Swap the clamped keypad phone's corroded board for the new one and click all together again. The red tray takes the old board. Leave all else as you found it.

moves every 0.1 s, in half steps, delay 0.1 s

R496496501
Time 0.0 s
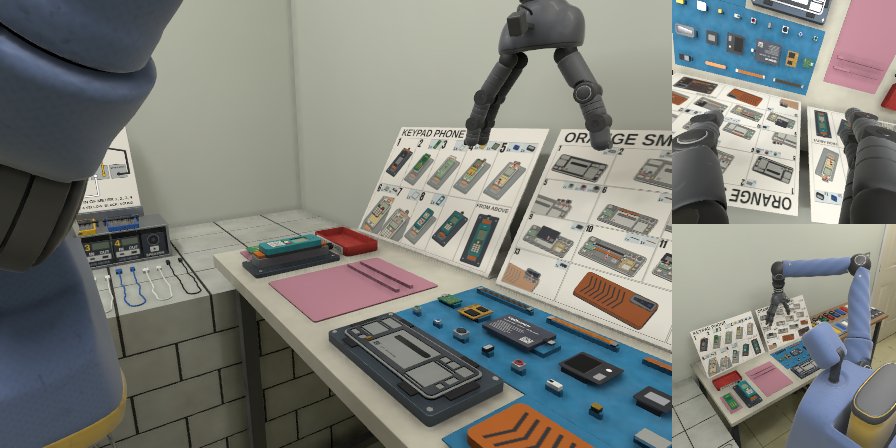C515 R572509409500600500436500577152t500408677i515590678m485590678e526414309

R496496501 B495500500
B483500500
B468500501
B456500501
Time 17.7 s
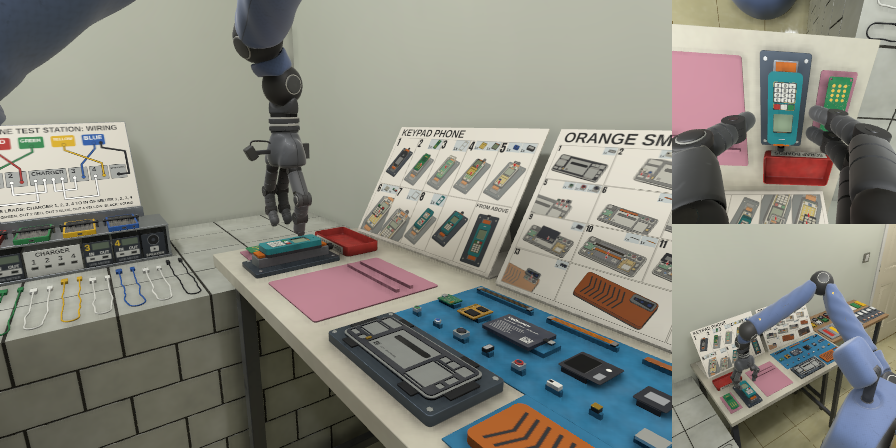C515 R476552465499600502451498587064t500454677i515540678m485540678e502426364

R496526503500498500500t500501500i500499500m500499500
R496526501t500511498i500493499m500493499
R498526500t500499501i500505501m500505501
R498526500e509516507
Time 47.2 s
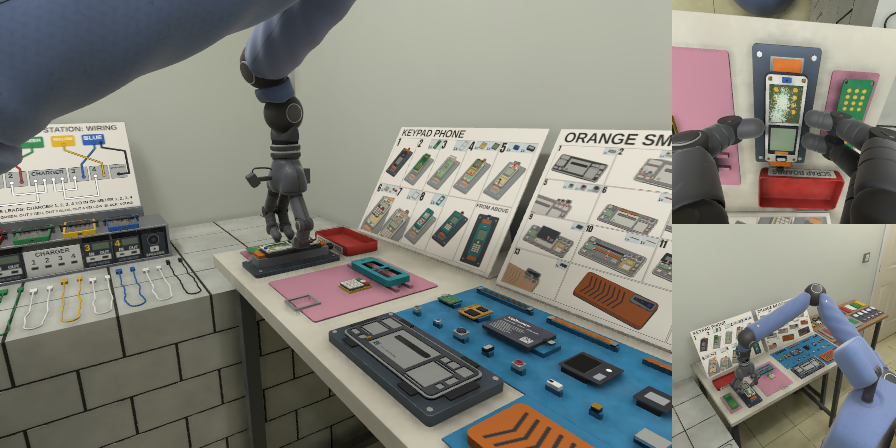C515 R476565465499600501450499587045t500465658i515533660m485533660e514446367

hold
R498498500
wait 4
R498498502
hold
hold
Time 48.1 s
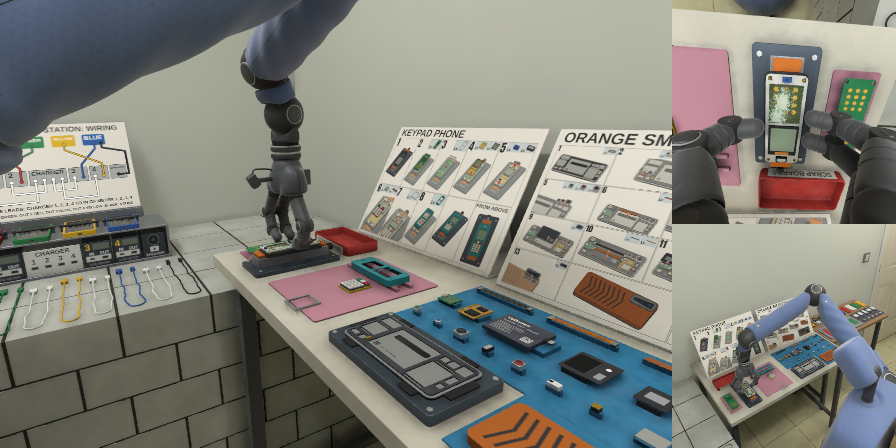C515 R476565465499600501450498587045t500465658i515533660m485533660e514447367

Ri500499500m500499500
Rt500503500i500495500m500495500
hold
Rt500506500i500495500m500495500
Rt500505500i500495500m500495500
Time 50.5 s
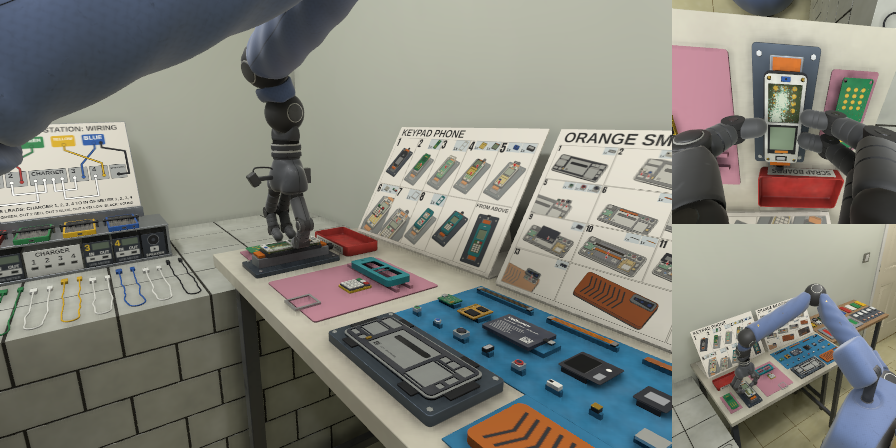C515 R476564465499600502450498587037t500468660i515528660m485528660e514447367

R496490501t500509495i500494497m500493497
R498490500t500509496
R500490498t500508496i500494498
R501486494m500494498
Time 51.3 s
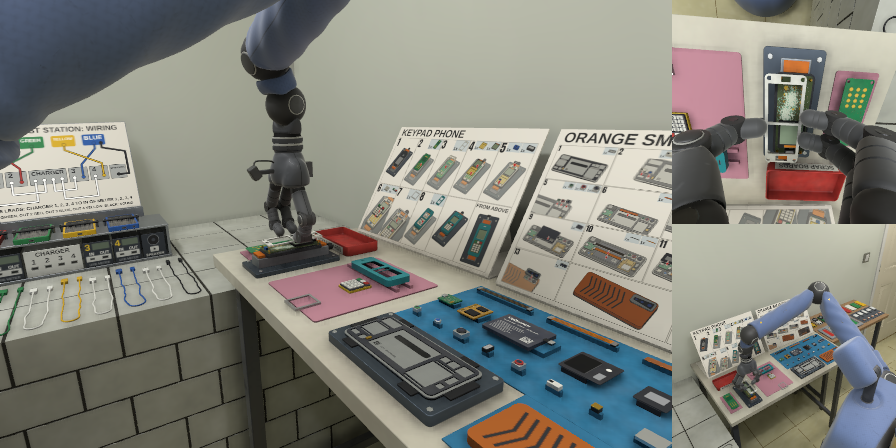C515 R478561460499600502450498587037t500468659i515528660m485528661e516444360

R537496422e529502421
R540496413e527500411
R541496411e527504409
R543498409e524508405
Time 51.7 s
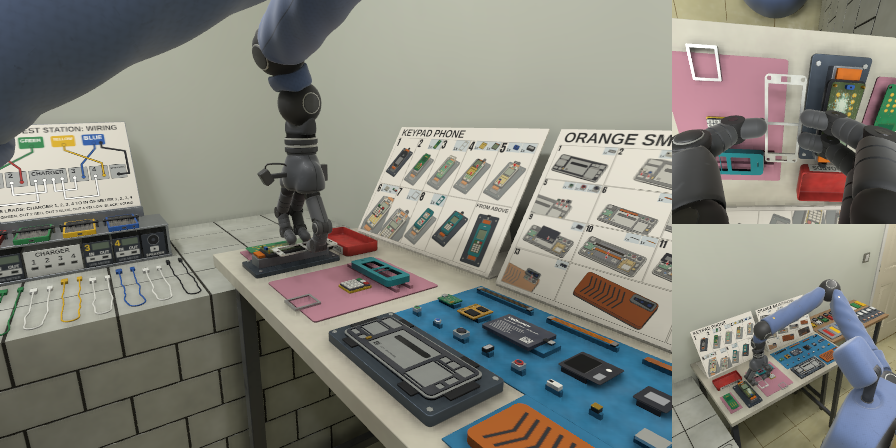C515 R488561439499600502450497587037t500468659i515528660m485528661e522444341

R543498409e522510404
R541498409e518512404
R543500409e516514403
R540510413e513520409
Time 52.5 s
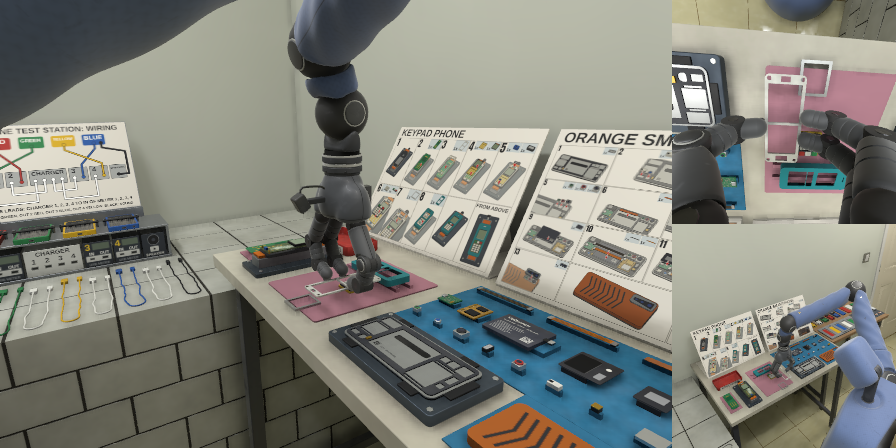C515 R503568409498600502450497587037t500468659i515528661m485528661e529452307

R499532496
R498518500
R498512500
R498506498
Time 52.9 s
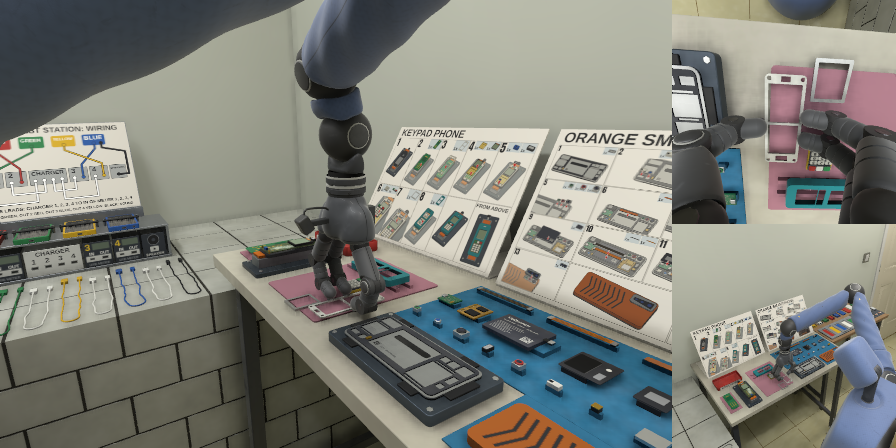C515 R503574409499600502450498587037t500468659i515528661m485528661e530455308

hold
R496498501
hold
hold
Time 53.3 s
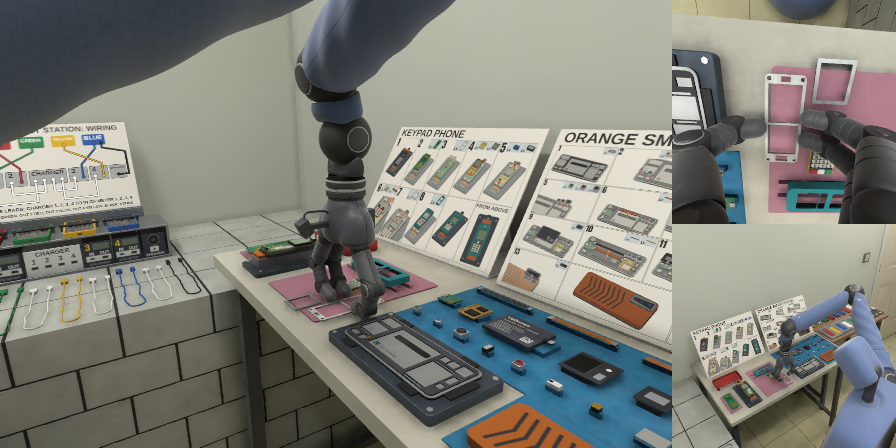C515 R503575409499600502450498587037t500468659i515528661m485528661e530456308

R498498500
Rt500506497i500496498m500495498
Rt500502499i500499499m500498499
Rt500499500i500501500m500501500
Rt500498500i500502500m500502500
Rt500496500i500504500m500504500
Rt500497500
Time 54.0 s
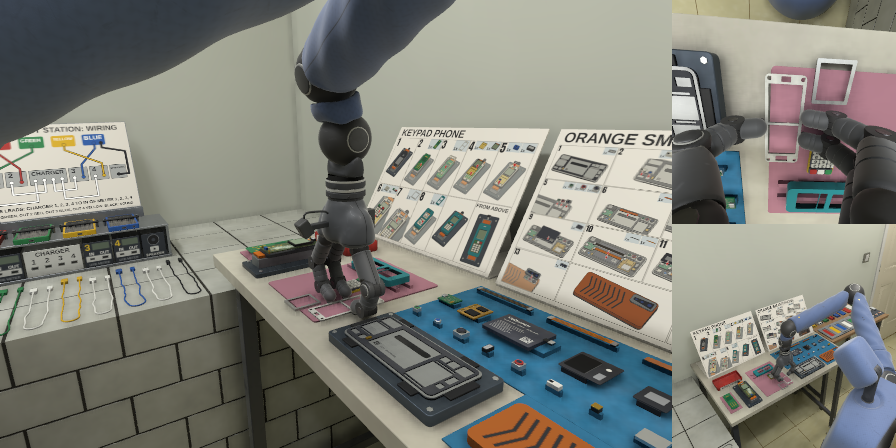C515 R503575409499600502450498587040t500467659i515530660m485530661e530456308

Rt500499500
hold
hold
R498494500
R498490500
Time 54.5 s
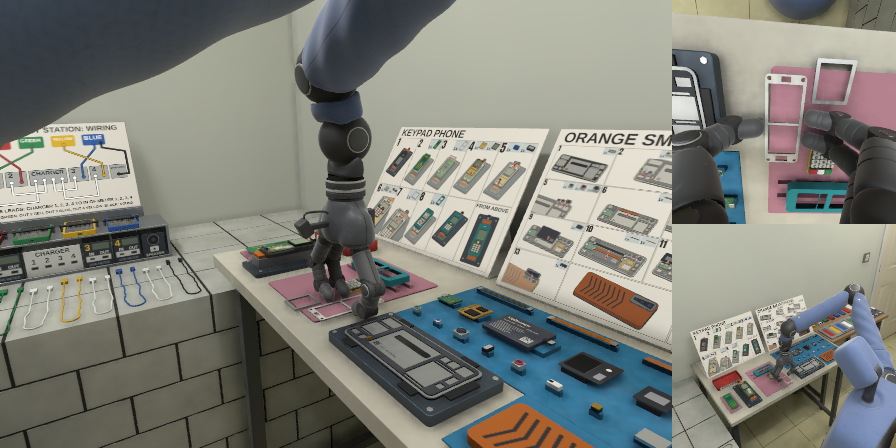C515 R503574409499600502450498587044t500466659i515532660m485532661e530456308

R498484500t500501499
R496476503e493486497
R493462509
R487450520
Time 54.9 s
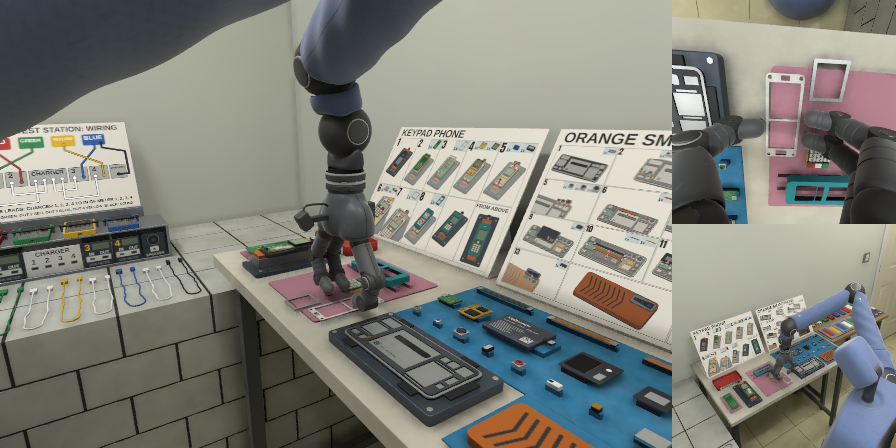C515 R503570409499600502450498587043t500466658i515532660m485532661e529452307

R478446540
R467454562
R457470581e486474585
R453486590e484480597
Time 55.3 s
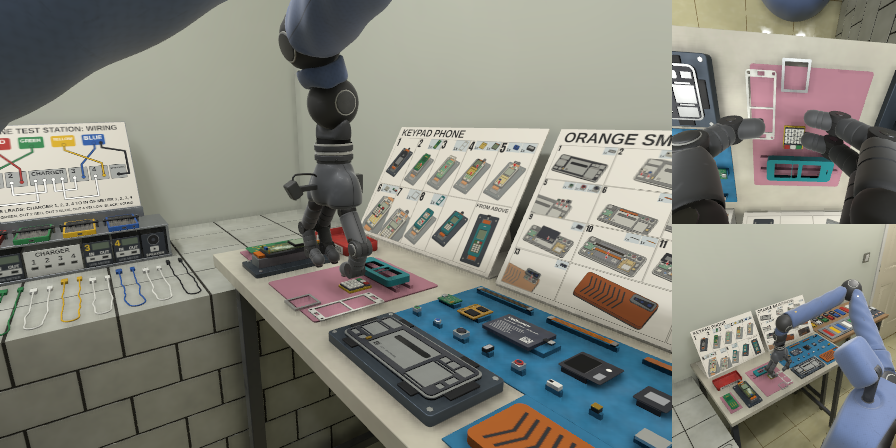C515 R497561421499600502450498587043t500466658i515532660m485532661e526446319

R451494592e484488599
R453498590
R453496592
R453498592e476500597
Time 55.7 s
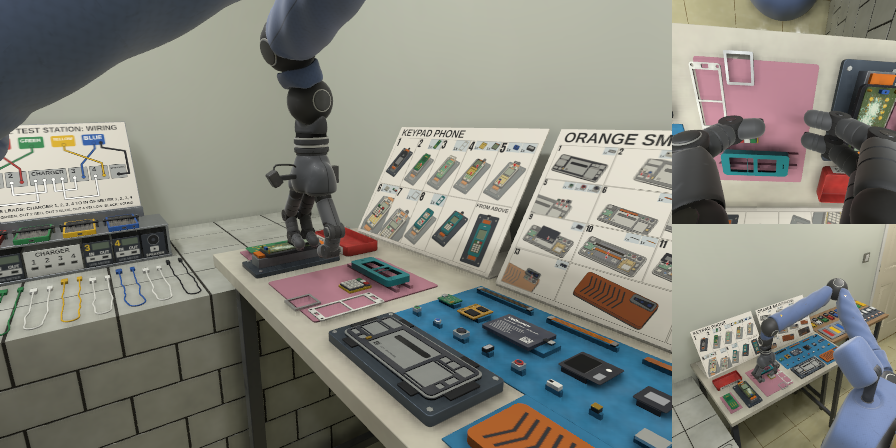C515 R487560441499600501450499587043t500466658i515532660m485532661e522444341

R453498590
R454498584
R462498570
R468498557
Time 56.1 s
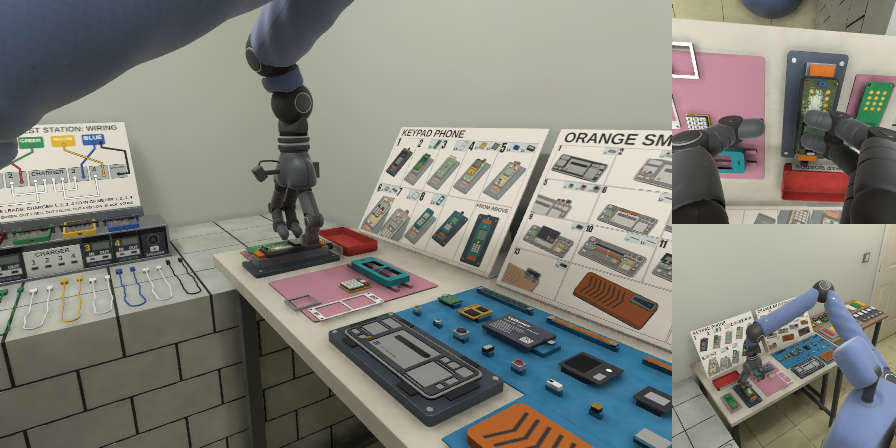C515 R479561458499600501450499587043t500466658i515532660m485532661e516444359

R476496542e482500543
R484498529
R490500514
R496504503500500500500
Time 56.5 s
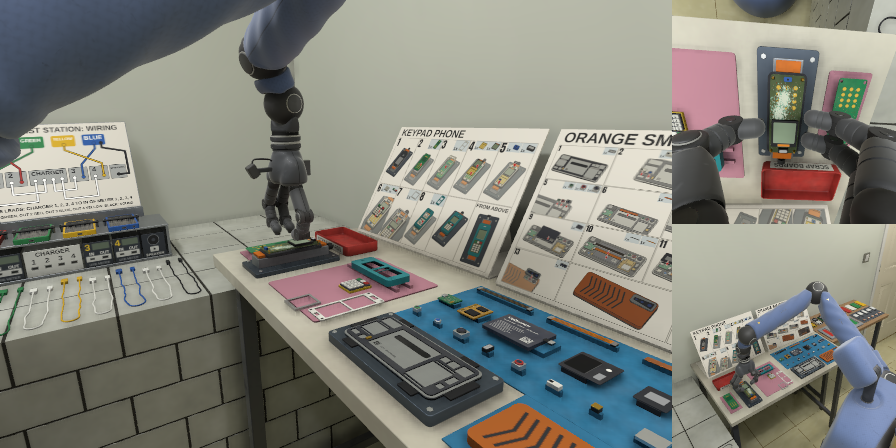C515 R475561465499600501450498587043t500466658i515532660m485532661e513444366

R500502500
hold
hold
hold
R496502501
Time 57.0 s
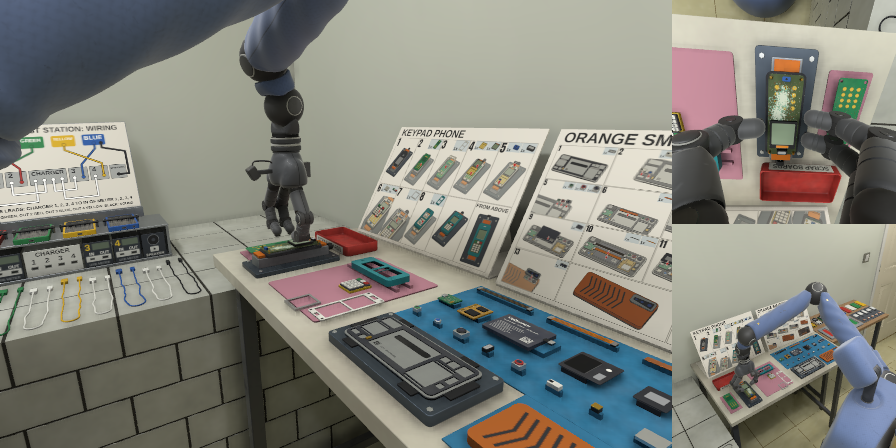C515 R475561465499600501450498587043t500466658i515532660m485532661e513444366

R498506500
R498510500500500498500
R498510500
R496510501
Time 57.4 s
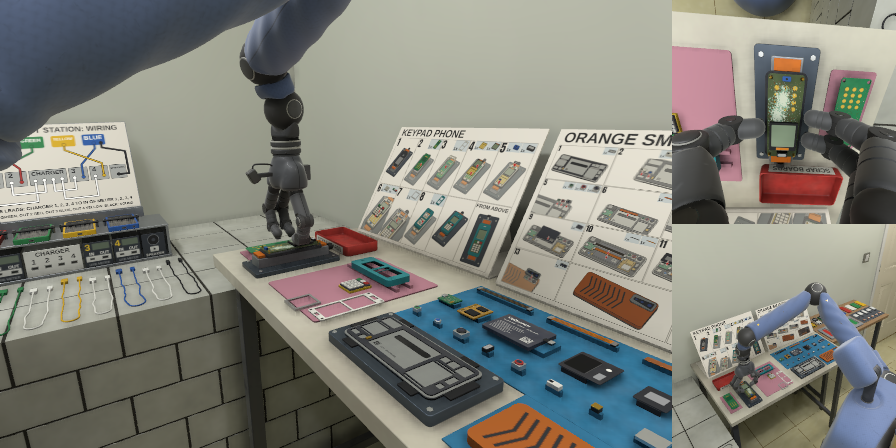C515 R476564465500600501450499587043t500466658i515532660m485532661e513445367

R496510501
R498510500
R498506500
hold
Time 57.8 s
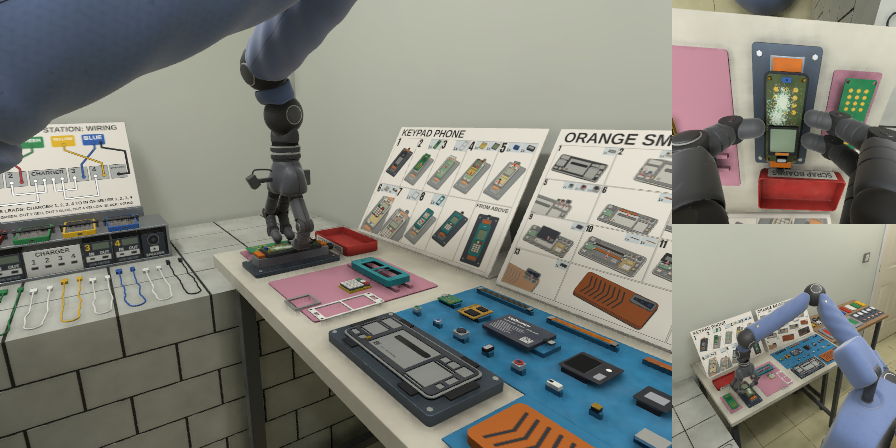C515 R476566465500600501450499587043t500466658i515532660m485532661e514447368

hold
Rt500505500i500495499m500495499
R498498500t500506500m500494499
Ri500495500
Rt500499500i500495500m500495500
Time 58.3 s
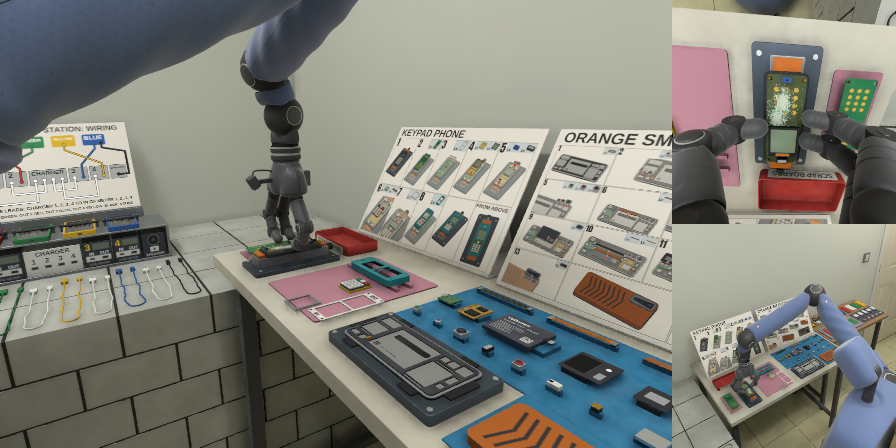C515 R476566465500600501450499587035t500469659i515527660m485527660e514447368

Rt500499500i500499500m500499500
Rt500501499i500499499m500498499
hold
R498496500t500503499i500498499m500498499
R498494500
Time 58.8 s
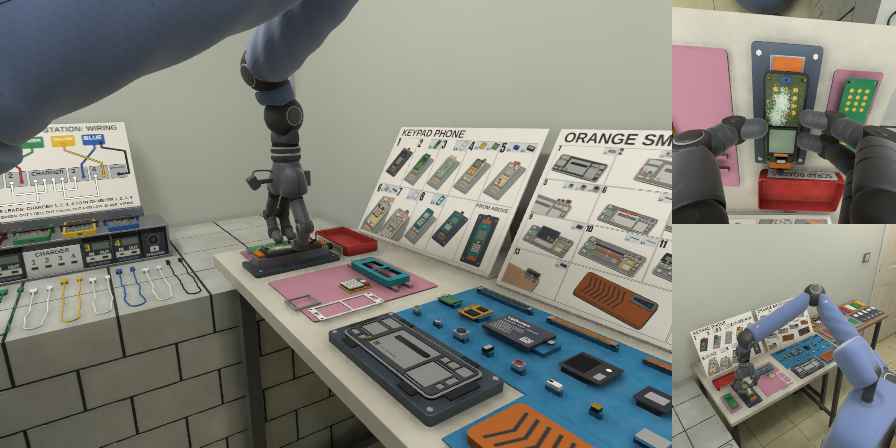C515 R476566465500600501450499587034t500470658i515527660m485527660e514447368

R496490501
R496490499
R498488498
R498488500
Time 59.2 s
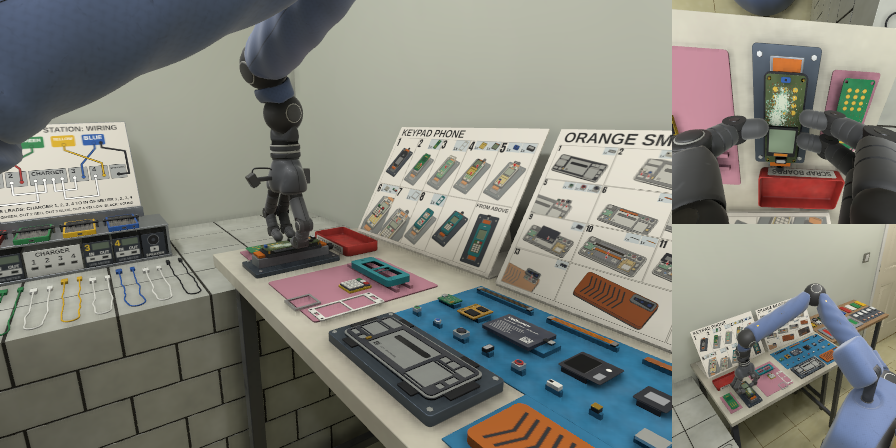C515 R475564465500600501450499587034t500470658i515527660m485527660e514446367

R498482498
R499480492
R502484475
R506490459e515496461
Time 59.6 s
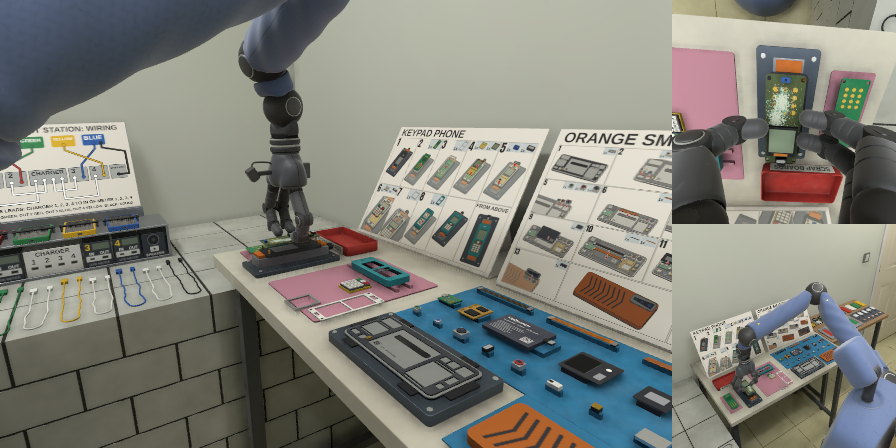C515 R476561463500600501450499587034t500470658i515527660m485527660e514444364

R508494442e518496447
R510496432e523500438
R512500419e528504427
R513504413e529506421
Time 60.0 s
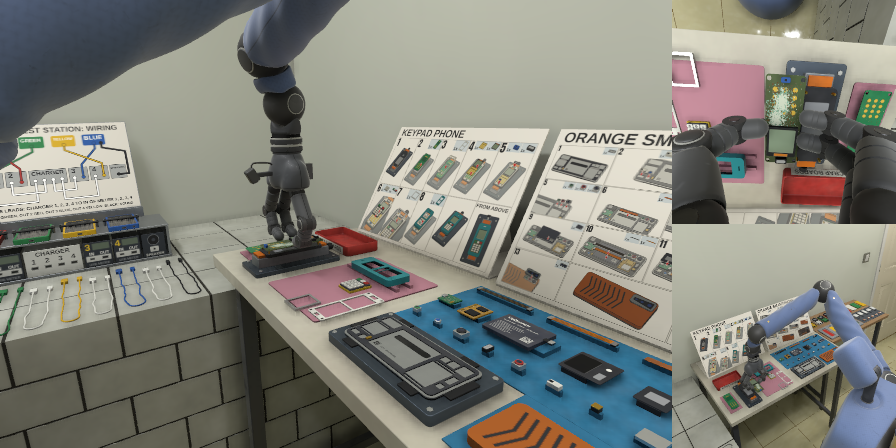C515 R479561449500600502450499587034t500470658i515527660m485527660e519443351

R513516421e528514429
R510526432e524520444
R505536455e521526467
R502540473e518528485
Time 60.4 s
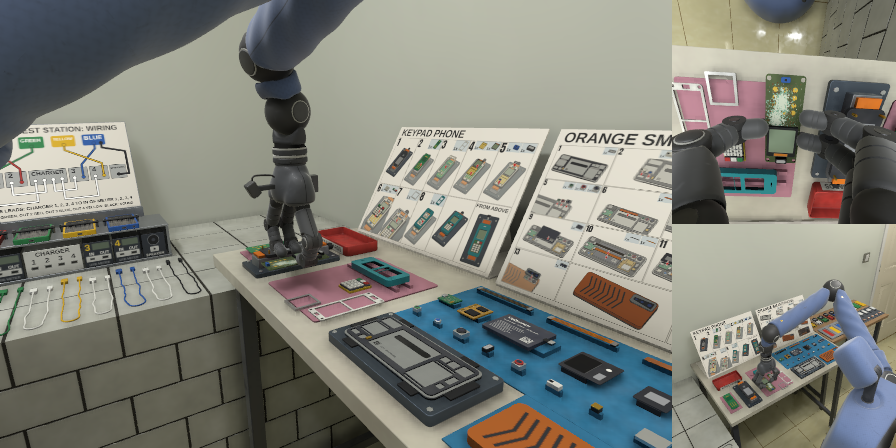C515 R481566434500600502450498587034t500470658i515527660m485527660e523447339

R500536488e514524498
R497528496e510520502
R496516501e507514503
R498510500e506512501
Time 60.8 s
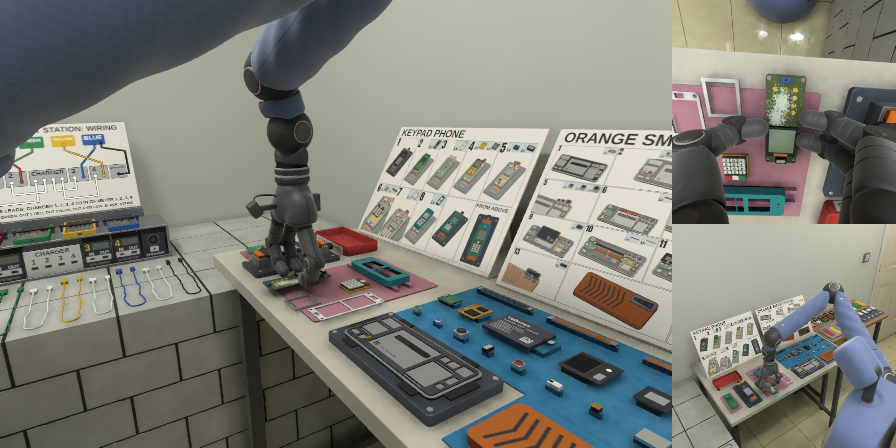C515 R481573433499600501450499587034t500470658i515527660m485527660e525450340

R498506500e504508501
R498504500
hold
hold
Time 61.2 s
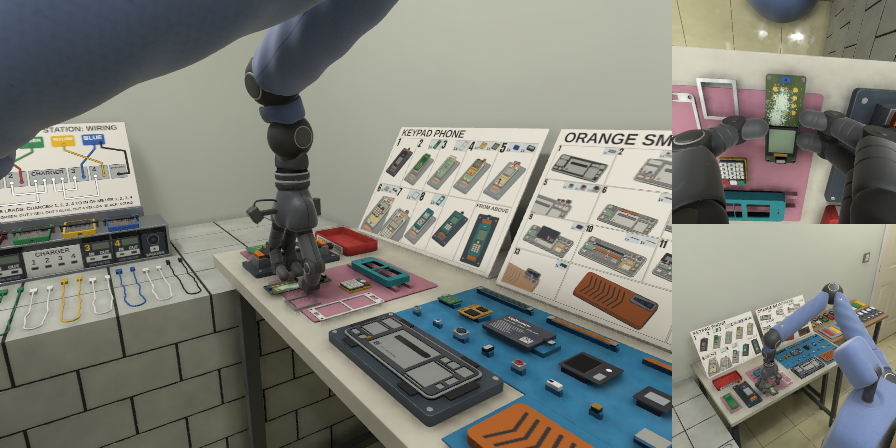C515 R481574433500600501450499587034t500470658i515527660m485527660e525451340

hold
Rt500501500i500499500m500499500
Rt500500499i500499500m500499500
Rt500498500i500502500m500502500
Rt500497500i500503500m500503500
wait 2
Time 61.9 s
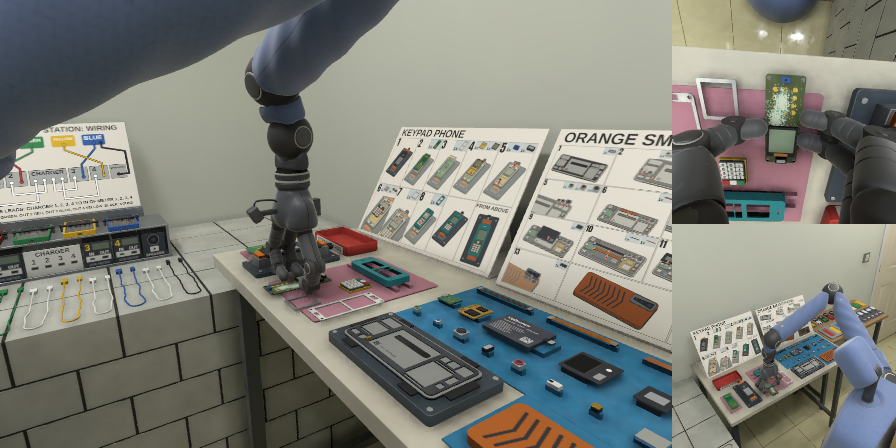C515 R481574433500600501450499587037t500468658i515528660m485528660e525451340

Rt500500501i500501500m500502500
Rt500501500i500501500m500501500
Rt500501500
R498494500
R498486500
R496476501
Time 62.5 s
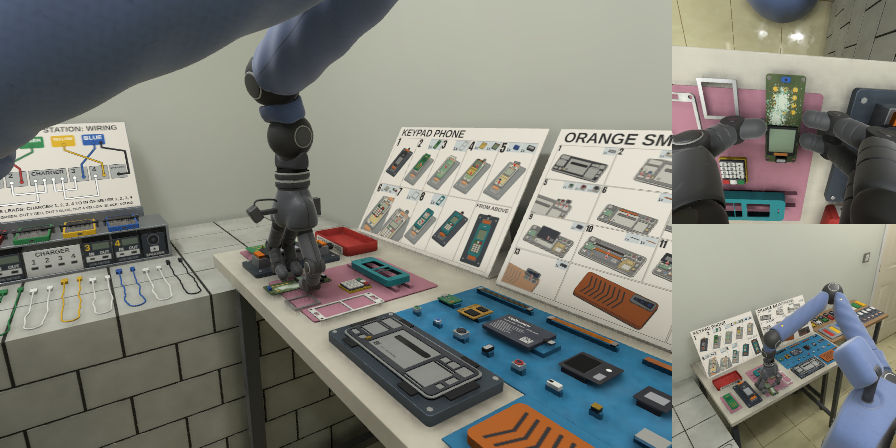C515 R481573433500600501450499587039t500468659i515530660m485530660e525451340

R493464507
R489448522
R483444547e478470530
R473456575e471474563
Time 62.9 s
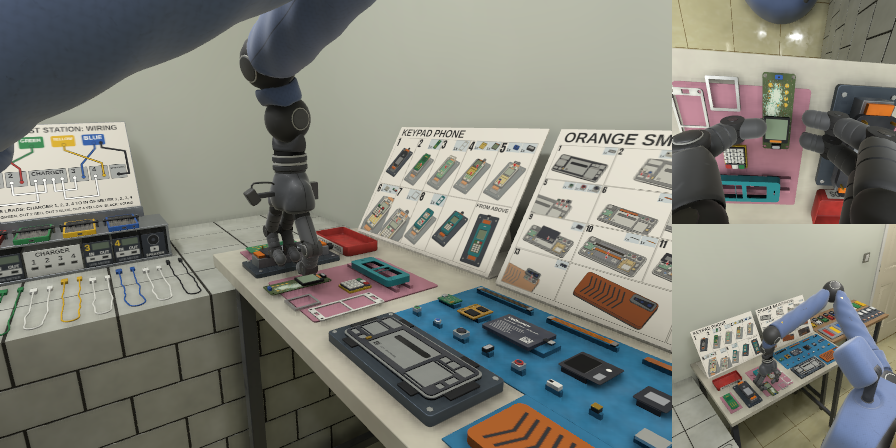C515 R480564438500600501450499587039t500468659i515530660m485530660e522445342

R465474594e468486586
R461486605e466496596
R459494607e464504598
R459498607e464508596
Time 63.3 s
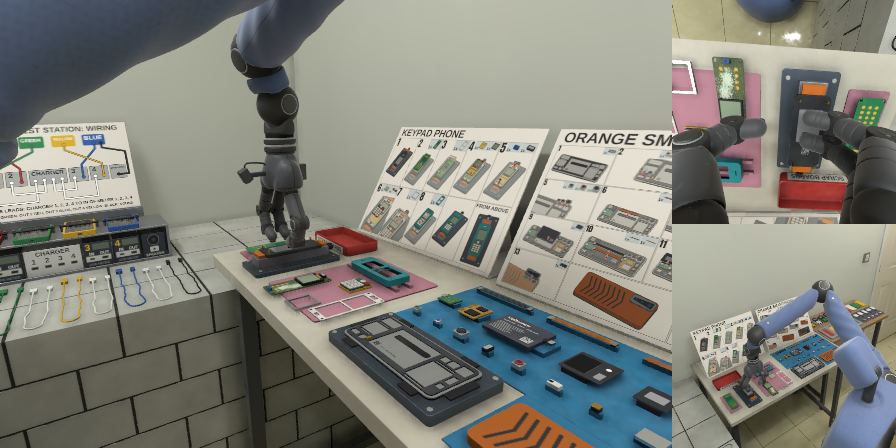C515 R472561459500600500450499587039t500468659i515530660m485530660e514443363

R461498605e459510595
R461498605502500500500e455510592
R464506596e459514581
R471520577e470524569
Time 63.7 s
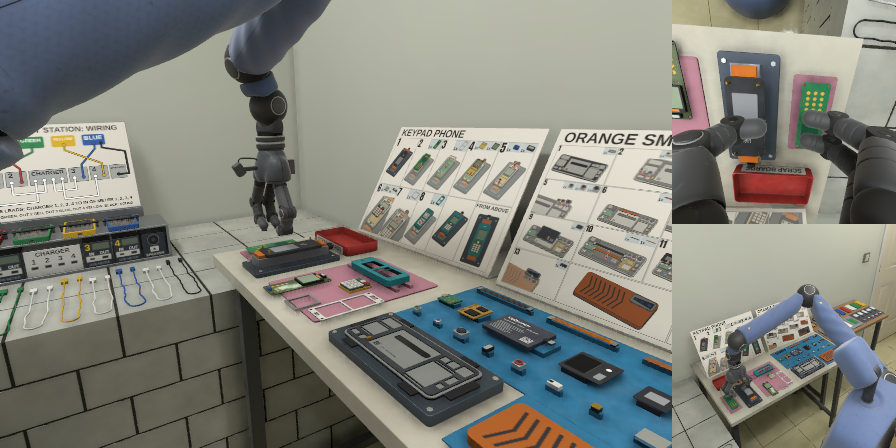C515 R465561481499600500450499587039t500468659i515530660m485530660e504445383

R481528549e485528547
R491530522e499526522
R497524505e507520507
R498516498e507514503
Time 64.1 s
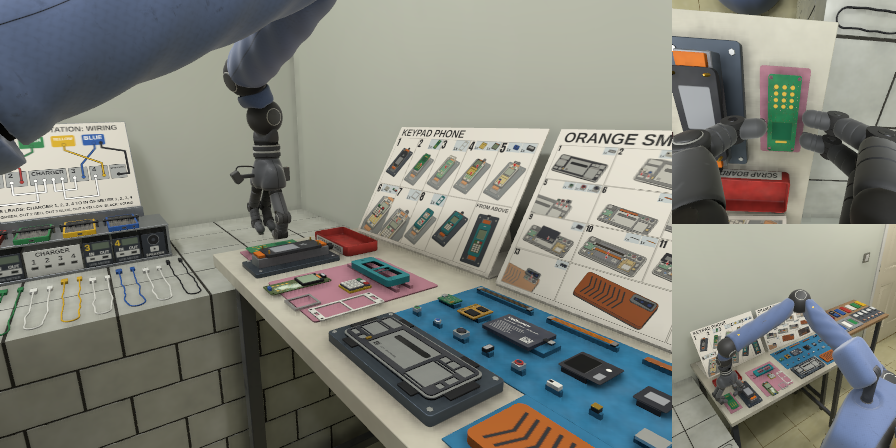C515 R463568487499600501450499587039t500468659i515530660m485530660e502449389

R498508500
R498502500
hold
hold
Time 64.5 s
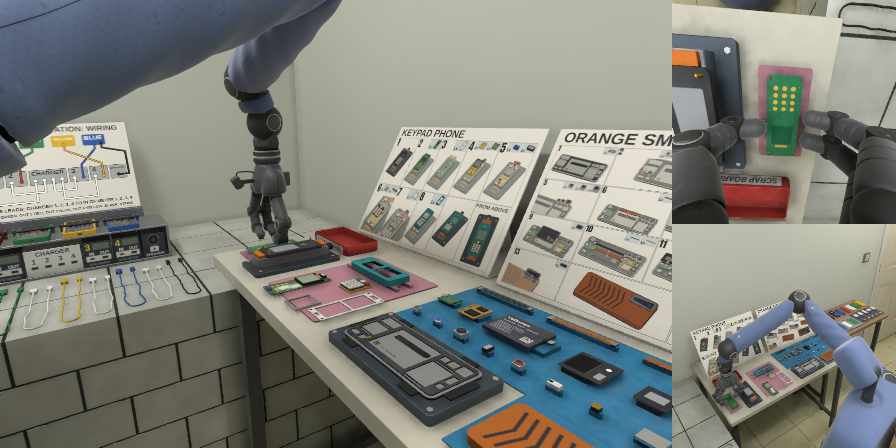C515 R463569487500600501450499587039t500468659i515530660m485530660e502450390

R498504500
R500512500
R500516498
R498512498
